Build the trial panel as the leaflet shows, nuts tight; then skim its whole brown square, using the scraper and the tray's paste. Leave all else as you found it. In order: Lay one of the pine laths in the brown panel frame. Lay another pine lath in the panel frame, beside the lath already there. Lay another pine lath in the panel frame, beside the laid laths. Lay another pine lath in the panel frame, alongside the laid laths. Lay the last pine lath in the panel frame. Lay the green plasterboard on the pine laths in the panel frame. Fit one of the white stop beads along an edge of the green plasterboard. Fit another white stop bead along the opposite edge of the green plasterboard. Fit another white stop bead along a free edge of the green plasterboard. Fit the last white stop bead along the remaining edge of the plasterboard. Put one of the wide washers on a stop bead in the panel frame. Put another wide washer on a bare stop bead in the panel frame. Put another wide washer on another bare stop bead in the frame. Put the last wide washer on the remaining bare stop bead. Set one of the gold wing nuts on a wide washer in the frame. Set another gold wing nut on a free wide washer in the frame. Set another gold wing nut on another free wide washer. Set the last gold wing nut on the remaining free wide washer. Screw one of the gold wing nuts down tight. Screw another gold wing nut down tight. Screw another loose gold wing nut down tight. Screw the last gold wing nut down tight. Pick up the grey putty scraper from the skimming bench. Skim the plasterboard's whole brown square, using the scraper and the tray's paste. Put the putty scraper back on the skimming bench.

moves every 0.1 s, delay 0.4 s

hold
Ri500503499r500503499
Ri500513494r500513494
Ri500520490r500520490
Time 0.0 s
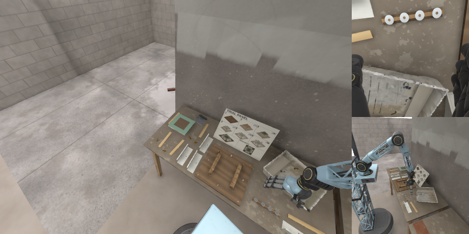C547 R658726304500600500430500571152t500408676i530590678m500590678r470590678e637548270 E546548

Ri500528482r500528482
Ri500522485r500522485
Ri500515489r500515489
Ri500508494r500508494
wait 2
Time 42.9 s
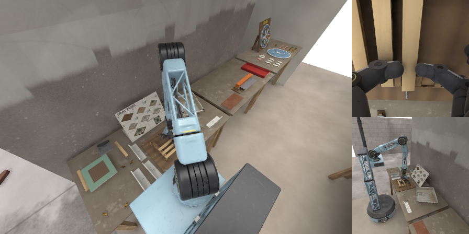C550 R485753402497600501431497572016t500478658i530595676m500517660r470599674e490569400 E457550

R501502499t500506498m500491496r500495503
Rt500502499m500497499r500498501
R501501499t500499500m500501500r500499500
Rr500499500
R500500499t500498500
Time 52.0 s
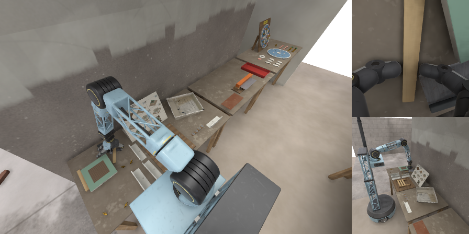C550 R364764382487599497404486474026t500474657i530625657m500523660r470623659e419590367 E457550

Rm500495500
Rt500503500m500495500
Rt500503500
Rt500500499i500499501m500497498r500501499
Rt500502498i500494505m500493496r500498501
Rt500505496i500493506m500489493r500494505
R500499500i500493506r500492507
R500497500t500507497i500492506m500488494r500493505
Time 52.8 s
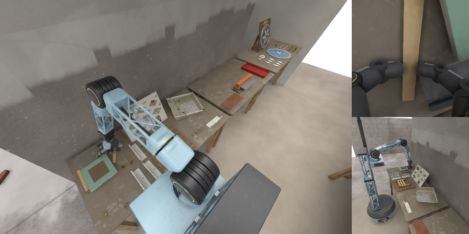C550 R364763382487599497404486474016t500478658i530625657m500518661r470623659e419590367 E457550

R501495501i500492506r500494504
R504493505i500492506r500495503
R507490509i500492505r500493504
R507482507i500492505r500493504
R507473502499501500500t500508496i500492505r500493504
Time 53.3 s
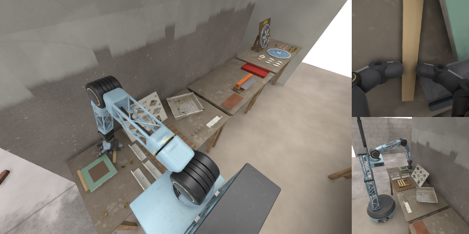C550 R364763382487599497404486474016t500478657i530617663m500518660r470613666e419589367 E457550

R517465495500504500500i500492504r500493504
R534465491500507499500
R550476488500510498500
R560489487500513498500i500495502r500497501
R563498485500515498500
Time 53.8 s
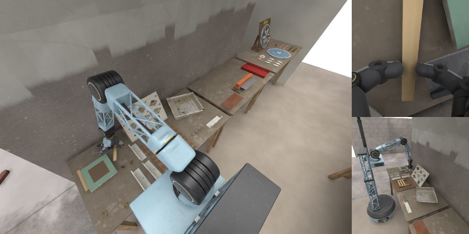C550 R367755384486599497404486475016t500478658i530605671m500517660r470604672e424582368 E457550

R564500485499516498500
R564501484499517498500i500498501r500497501
R564501486499518497500
R563501485499519497500
R563500485499519497500
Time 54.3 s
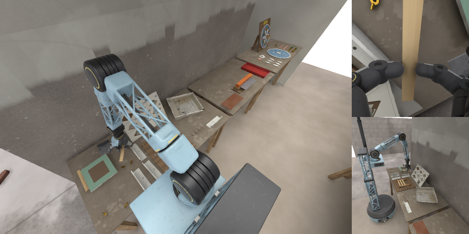C550 R392745378487599500401487494016t500478658i530596675m500518660r470597675e431565365 E457550

R564500490500519497500
R564500496499519497500
R561501510499519498500
R557500526499518498500
R549500541498517498500
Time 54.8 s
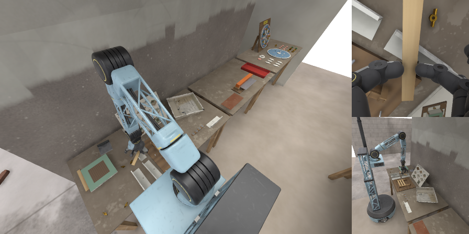C550 R425745371491600502404491527016t500478658i530595676m500518660r470595676e439560370 E457550

R542500549498516498500
R537500553499514498500
R535501552499512499500
R530504545500509499500
R524507535500506499500
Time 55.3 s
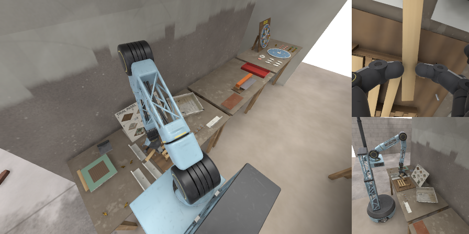C550 R455745379496600503418495557016t500478658i530595676m500518660r470595676e459560384 E457550

R513508520
R504507507500501500500
R500504500
R499501499501500500500
hold
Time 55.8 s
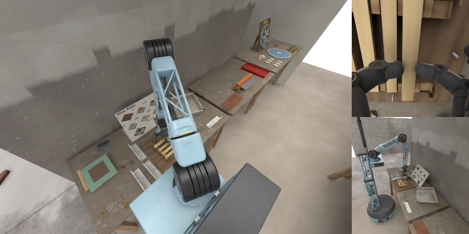C550 R472746403498600502431497572016t500478658i530595676m500518660r470595676e478562393 E457550

hold
R499507500
R499513500
R499516499
R500513499
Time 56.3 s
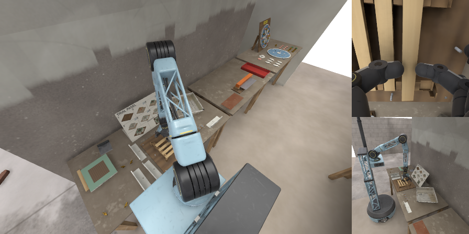C550 R473748405498600502431497573016t500478658i530595676m500518660r470595676e479564395 E457550

R500507500
R500502500
R500502500
hold
Rt500505498m500490495
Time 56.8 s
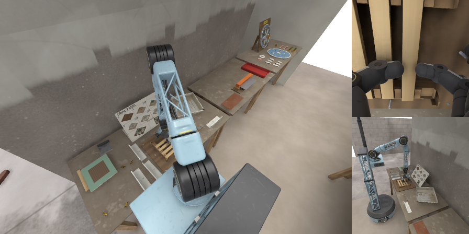C550 R473754404498600502431497573016t500478658i530595676m500518660r470595676e478569397 E457550

R500501500t500502499m500497498
Rt500499500m500501500
R500500500
Rt500498500m500501500
Rm500502500
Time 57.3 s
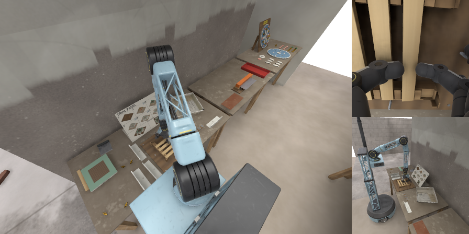C550 R473754405498600502431497573016t500478657i530595676m500518661r470595676e478569398 E457550

Rt500496500m500504500
Rt500494501m500505500
Rt500493501
Rt500494501m500502500
R500497499
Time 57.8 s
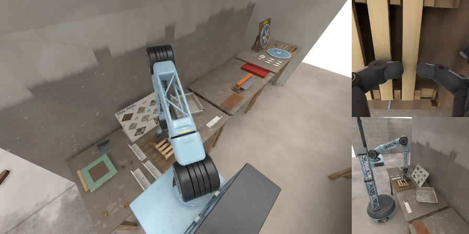C550 R473754405498600502431497573019t500477657i530595676m500520661r470595676e478569398 E457550

R498482498t500492502i500515492m500504500r500514492
R493467495t500491501i500517491m500507500r500520489
R478462486502499500500t500492501i500520488m500510499r500522487
R463469475503499500500t500492506i500516489m500511504r500518488
R451482468503499500500t500491512i500513490m500512510r500511491
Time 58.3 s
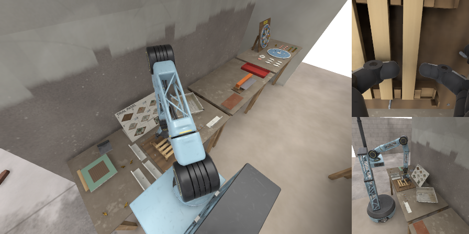C550 R473752404498600502431497573031t500470657i530597675m500524661r470596675e478567396 E457550

R448493465503500500500t500491515i500509493m500510514r500507494e449493469
R447499464504500500500t500490513i500505495m500510513e450499471
R446500464505500500500t500491508m500510509e454501471
R445500463505499500500t500495503i500501499m500507504r500501499e458502470
R446500463505499500500e462503471
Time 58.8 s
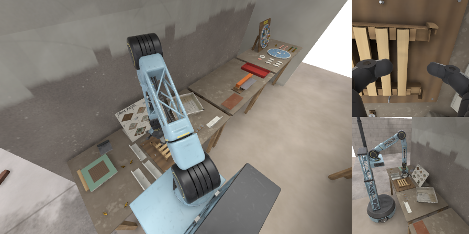C550 R454739392498600507431493572061t500457668i530622659m500541670r470622659e460554381 E457550

R446500464505499500500e467504474
R446500464505500500500e472506479
R447500464505500500500t500499500e473508479
R447500464505500500500t500499500e469507471
R447500463506499500500e464507461
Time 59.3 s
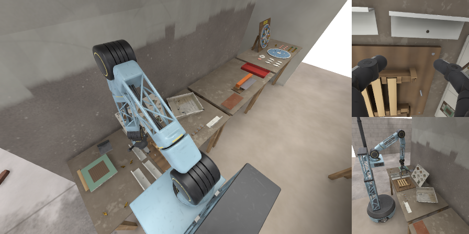C550 R426739373498599516430487570079t500448676i530625657m500551678r470624657e439555365 E457550

R446500463506499501500e463507455
R445500463506499501500e466508455
R446500464506499500500e471510459
R446500464505500500500e475511464
R446500464505500501500e477514467
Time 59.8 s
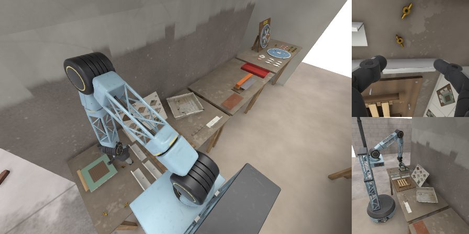C550 R398739355498597526429480568080t500448676i530624657m500551678r470624657e421559348 E457550

R445500463505499501500
R446500463505499500500
R446500464505499500500
R446500464505499501500
R446500464504499501500
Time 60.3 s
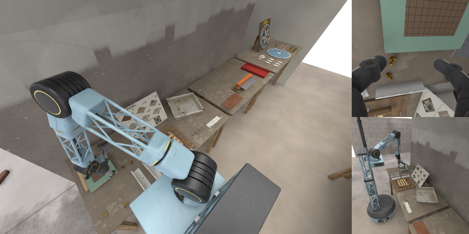C550 R373739338498594534429475566080t500448676i530624657m500551678r470624657e410563332 E457550

R447500464504499501500
R454504470e484526475
R463508476502500501500
R478509486
R491508495
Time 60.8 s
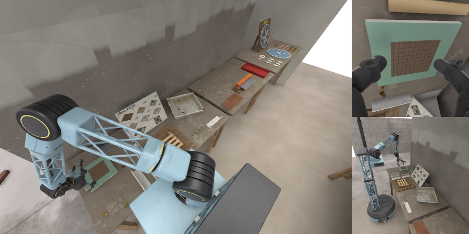C550 R341739317498591542428469563080t500448676i530624657m500551678r470624657e398578317 E457550

hold
R501501501
R501500500
hold
R501501500
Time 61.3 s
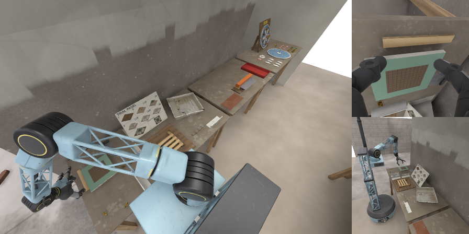C550 R331743310497590544429468562080t500448676i530624657m500551678r470624657e394587311 E457550

R503511500
R505525499
R504531498500499501500
R502528499
R502517500
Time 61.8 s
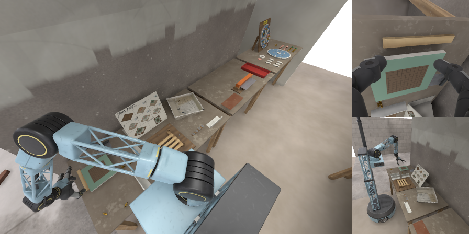C550 R331743310497590544429467562080t500448676i530624657m500551678r470624657e394587311 E457550

hold
hold
R494500506
R488500512
R485500517
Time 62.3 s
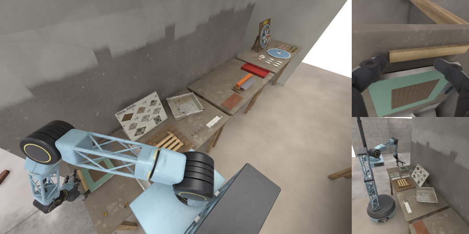C550 R333755310496590544428467561080t500448676i530624657m500551678r470624657e391596309 E457550

R484500518e500507507
R483500518e500508507
R483500518e499509505
R484500518e500509508
R486500516e500509508
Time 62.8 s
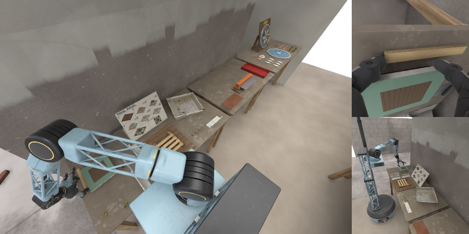C550 R327755316496590543428467561080t500447676i530624657m500551678r470624657e391599313 E457550

R491500510e500505504
hold
hold
hold
R502493499t500502500m500498500
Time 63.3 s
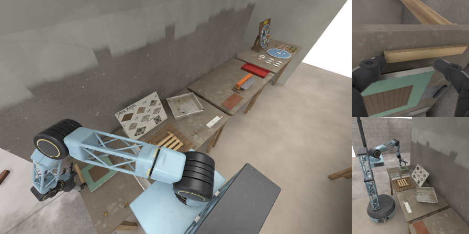C550 R320755324496590543428468562080t500447676i530624657m500551678r470624657e392603317 E457550

R502486498500501500500t500505498m500495498
R498481502500506500500t500509493m500491493
R493482508499513500500t500511488m500489488
R490488510498524500500t500512484m500489485
R492495509497534501500t500511487m500490488
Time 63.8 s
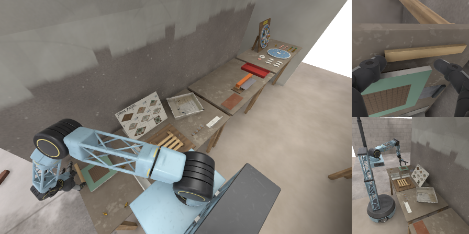C550 R320753323496590544428467562077t500449675i530624657m500549678r470624657e392601317 E457550

R494499507496540501500t500508492m500490493
R494499507496541501500m500490498e498530503
R495499506497540502500t500503499m500495499
R495499505498540503500t500502501m500495500
R496499506498540503500t500505502
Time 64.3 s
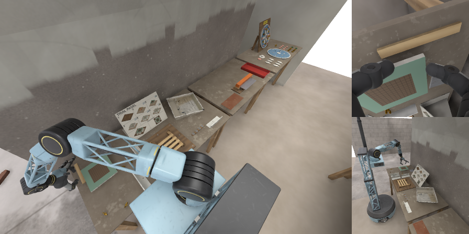C550 R317748327512591539459469585046t500464660i530624657m500533661r470624657e392605320 E457550

R497500507498540503500t500499501m500496499
R497500507498540503500t500502499i500497503m500492497r500497503
R496500506499540503500t500502500i500501500m500499500r500501500e506518517
R497500506499540503500t500502500i500499500m500498500r500499500e508513522
R498500507500540503500t500506499i500497502m500496499r500497502e510507526
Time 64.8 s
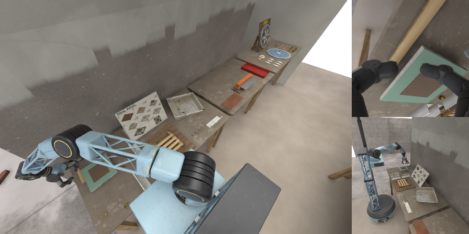C550 R314747329530594516536473589030t500471658i530624657m500524660r470624657e392621324 E457550

R499500506500540503500t500503500i500502498m500503501r500501499e511502528
R498500504501540503500i500503497r500503497e513498529
R497499505501540504500t500500501i500507494r500506494
R498501504502540503500
R498498505502540503500
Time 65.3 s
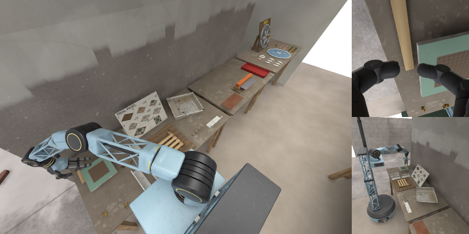C550 R313746332529596496585477548023t500473657i530619662m500519659r470619662e395625332 E457550

R499499504502540502500i500502498
R498499505502540501500r500505496
R498500504503540501500e504479506
R498500504503540501500e502475501
R498499503503540500500r500504496
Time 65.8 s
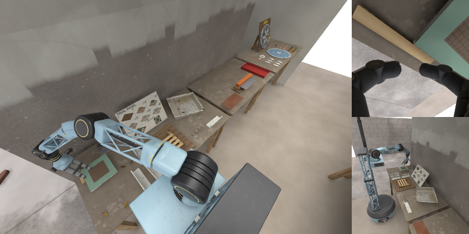C550 R311747333515597483596482478027t500474658i530625657m500524660r470619662e400621345 E457550

R498499504503541499500
R497500504503540499500
R498500503503540499500r500504496
R497500503502540498500r500503497
R497500504502540498500e492488479
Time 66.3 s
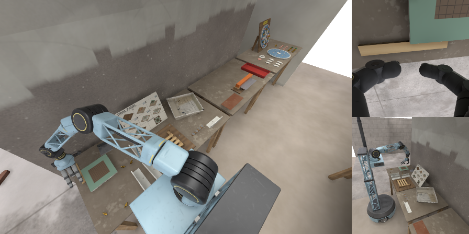C550 R310748335500599483549486414027t500474658i530624657m500524660r470622659e402609347 E457550

R496500504502540497500
R496500504502540497500
R496501505501539497500r500503497
R495504506500536497500e498509499
R495507507500531497500e501516508
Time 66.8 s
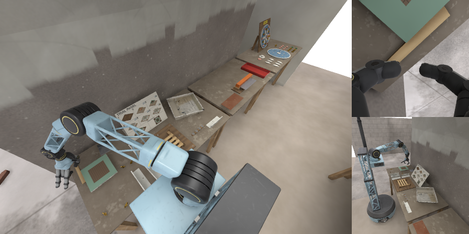C550 R308748337494599490486489402027t500474658i530624657m500524660r470621661e400603340 E457550

R497508505500519498500r500503497e501515508
R498507502e501511506
Rr500503497e501505504
R501502499r500503497
Rr500503497
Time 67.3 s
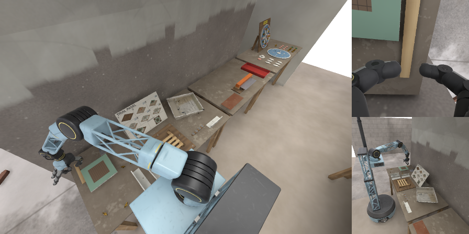C550 R306750341495600495429493429027t500474658i530624657m500524660r470619662e397605336 E457550

hold
R500502501r500505496
R501514501e502514507
R502528501500501500500e502528510
R502533502r500505496e503533511
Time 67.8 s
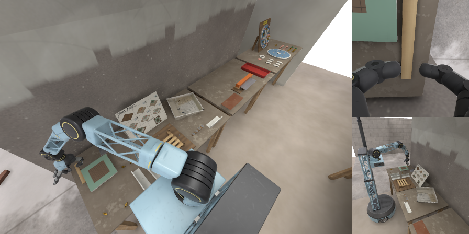C550 R305752341495600495428493431027t500474658i530624657m500524660r470616665e398608338 E457550

R500527501r500504496e504529510
R500514500
R501506500r500504496
Rr500503497
hold
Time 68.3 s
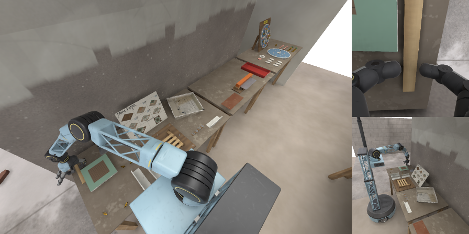C550 R306762341495600495427493432027t500474658i530624657m500524660r470621660e399618341 E457550

Rt500502500m500498500r500504496
R500498500t500505500m500495500
R500496500e502498504
Rt500504500m500495500e503500507
Rt500503500m500495500
Rt500503500
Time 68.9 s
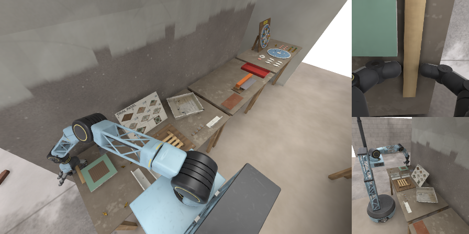C550 R306764341495600495428493431026t500474658i530624657m500523660r470620661e399622342 E457550

Rt500499500m500499500
Rt500501498i500497502m500495497r500503497
Rt500504497i500493506m500491495r500499501
Rt500506497i500493506m500489494r500495504
R500497500t500506497i500492506r500493505
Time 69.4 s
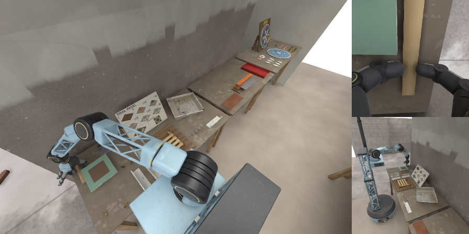C550 R306763341495600495428493431016t500478658i530624657m500518661r470620661e400622344 E457550

R500495500t500508497i500492506m500488494r500493505
R499491499i500492506r500493505
R498487497i500492505r500492505
R498478496t500508496i500492505
R500470493i500492505
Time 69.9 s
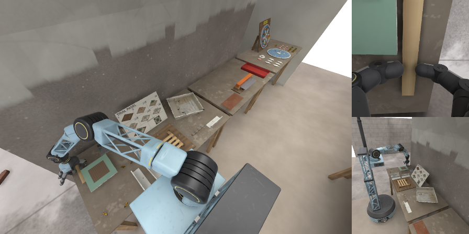C550 R306763341495600495428493431016t500478658i530615665m500518660r470612667e400621344 E457550

R504462484500496500500i500492505r500495503
R510458473500491500500i500492504r500495503
R522459473500483499500
R536464481500475499500
R548476501500469499500i500496501r500499500
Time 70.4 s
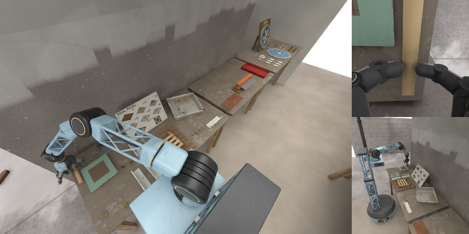C550 R305752339494600495428493431016t500478658i530604672m500518660r470605672e400614344 E457550

R554488519500465499500
R556496529500462499500
R554498531500459499500r500497501
R552498530500458499500
R550498529500459499500
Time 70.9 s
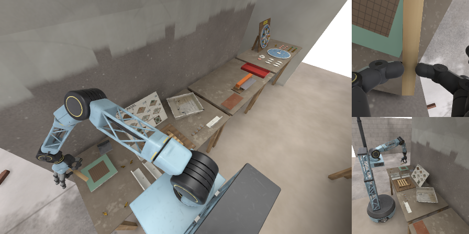C550 R325735333497600495467494406016t500478658i530595676m500518660r470599675e410587353 E457550

R548499528501459499500r500497501
R546499527501459499500
R544499525501459499500
R544499526500459499500
R543499525500459499500
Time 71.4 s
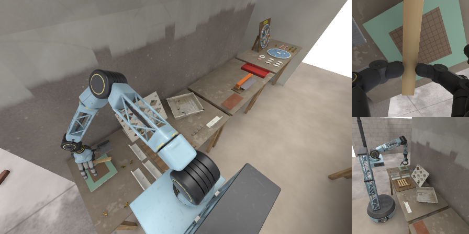C550 R349734346501600495532495406016t500478658i530594676m500518660r470597675e425582370 E457550

R542499525500460500500
R541498523500460500500
R542498523501459500500
R542498524501459500500
R542499524500459500500
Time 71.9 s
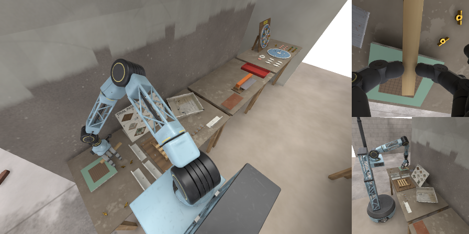C550 R372733360504600498588495453016t500478658i530594676m500518660r470595676e443580385 E457550

R542499524500460500500
R542498524500460500500
R542498524500460499500
R543498524500460499500
R542499524500461500500
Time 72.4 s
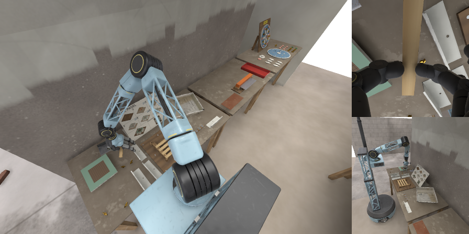C550 R396732374503600501594496533016t500478658i530594676m500518660r470595676e466576396 E457550

R542498524500462500500
R542500523500463500500
R541501523500464500500
R542504524500465499500
R543506525500466499500
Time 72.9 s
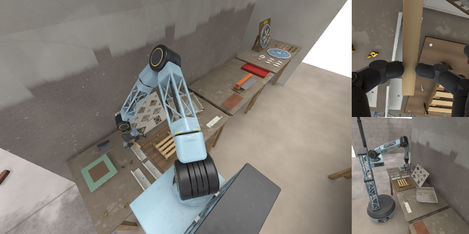C550 R418731386501600503549496587016t500478658i530594676m500518660r470595676e488573402 E457550

R544509524500466500500
R545512525500467500500
R546515526500467499500e539509504
R546518527500469499500e538512504
R549520527500471500500e536511502
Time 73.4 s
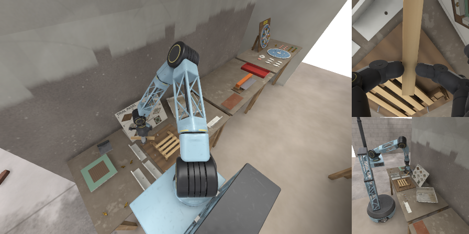C550 R437733397500600503494497600016t500478658i530594676m500518660r470595676e504571403 E457550

R544521524500476500500e530513502
R535521519501482500500
R521517511501490500500
R508511505
R501505501
